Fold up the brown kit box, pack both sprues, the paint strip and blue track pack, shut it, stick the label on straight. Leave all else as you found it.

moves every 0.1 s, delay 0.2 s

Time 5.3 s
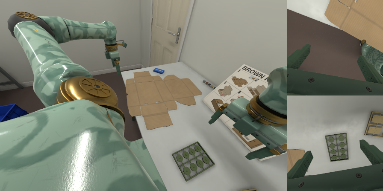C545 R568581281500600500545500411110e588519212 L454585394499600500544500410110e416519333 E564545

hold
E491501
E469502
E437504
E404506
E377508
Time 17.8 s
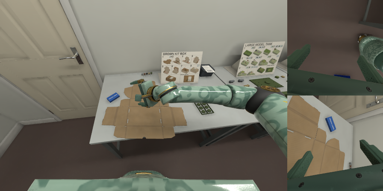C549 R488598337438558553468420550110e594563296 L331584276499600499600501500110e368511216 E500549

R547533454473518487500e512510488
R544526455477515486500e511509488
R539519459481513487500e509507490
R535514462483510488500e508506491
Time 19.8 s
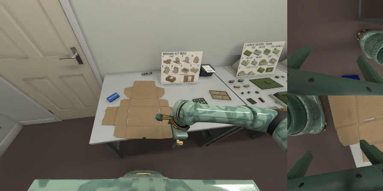C549 R536627293500600500500500600110e608573282 L353591287499600499597501476107e367512219 E500549

L552516527500517499500
L553516527500517499500e490556528
L553517526500516499497
L552517526500516499500
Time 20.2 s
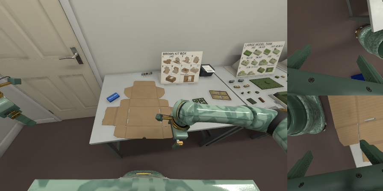C549 R536627293500600500500500600110e607573282 L375598299499600499588500452107e363523229 E500549

L552517527500517500495
L552515528500517501500
L552514527500517501500
L553515527501517500500
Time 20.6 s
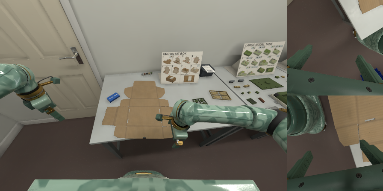C549 R536628293500600500500500600110e608573282 L397605311500600499574500432102e365559245 E500549

L552515526501516499500
L551515525500516500500
L550515525500516500497e540523535
L551516526500517500500e545523532
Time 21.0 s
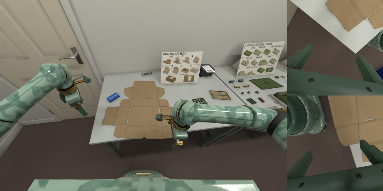C549 R536628293500600500500500600110e608573282 L420612323499600500555500416102e378573264 E500549

L552517525500517500500e547520529
L551516525501516500500e544512527
L551516525501516499500e546508525
L549515525501516499500
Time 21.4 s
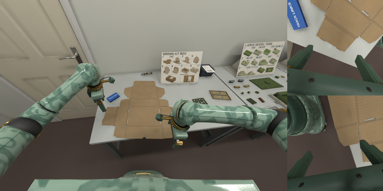C549 R536628293500600500500500600110e608573282 L443618335499600499532500405099e397582279 E500549

L549515525501516499497
L544514522501515500500
L536512518501512500500
L519507509501506499500
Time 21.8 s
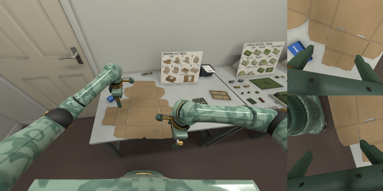C549 R536628293500600500500500600110e607573282 L465625346500600499508499400096e419585290 E500549

L505503502
R499499499
L498501500500500500500
L499500500
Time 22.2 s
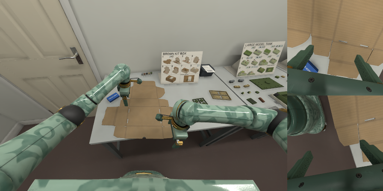C549 R536628293500600500500500600110e608573282 L472627350500600500499500400096e430584293 E500549

hold
R498501499501500500472 L502502499500500498500
R488509497505500499500 L515513500500500493500
R478518495510500499460 L530525500500500488500
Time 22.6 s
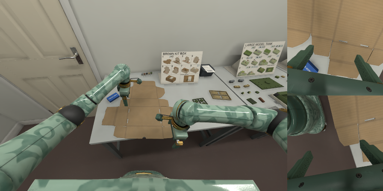C549 R536627293500600500500500600110e607573282 L472627350499600500499500400096e430584293 E500549

R471523494514500500466 L539532500500500484500
R468524493516500500460 L541534500500500483500
R468524494516500500467 L532530500501500486500
R469524495515500500481 L522526500501500490500
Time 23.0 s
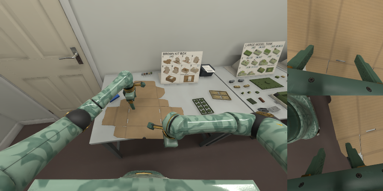C549 R526636291501599516500484599034e599580284 L485639350519598499499499400096e435588290 E500549

R475523499513500501500 L511519500501500494500
R483522502511500501500 L504514500
R492521501508500500500 L501507500
R497520498506500500500
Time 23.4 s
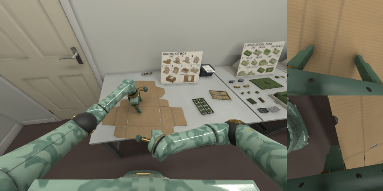C549 R515645290501594534501466594000e586592282 L493648350530595499499499400096e441591288 E500549

R499518498505499500500
R501515500504499500500
R501508501
hold
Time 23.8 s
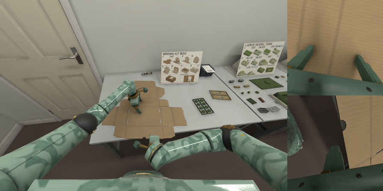C549 R512655290501590544500456590000e583596279 L494650350531595500499500400096e441591288 E500549

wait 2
L499503499
L499506498
R500500500 L499509498
L499511497
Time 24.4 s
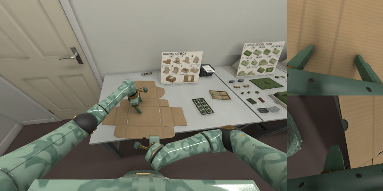C549 R513656291501589545500455589000e583597278 L494650351531595500499500400096e441591288 E500549

L498513497
L498515497
hold
hold
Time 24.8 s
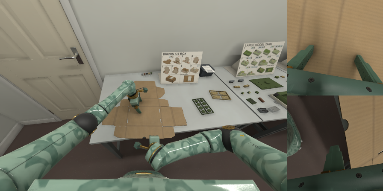C549 R513656291501589545500455589000e583597279 L494650351532595500499500400096e441591289 E500549

hold
R500500506
R501499511
R501496510
R501493506
